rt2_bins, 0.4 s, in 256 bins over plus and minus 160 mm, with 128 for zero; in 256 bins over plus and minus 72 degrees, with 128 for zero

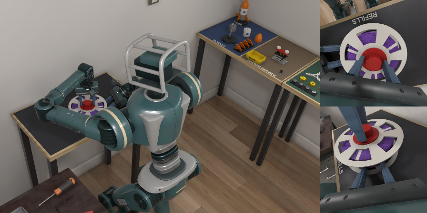R 420 -20 18, 27 75 -60, 94 -34 0, 40. L 447 70 79, 0 0 -100, 49 87 0, 53. Base. Camera -834 882 1393, 52 -55 -66, -68 -73 8

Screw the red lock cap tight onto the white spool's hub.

0 125 121 134 128 128 128 163 128 128 139 128 128 128 92 128 128 128
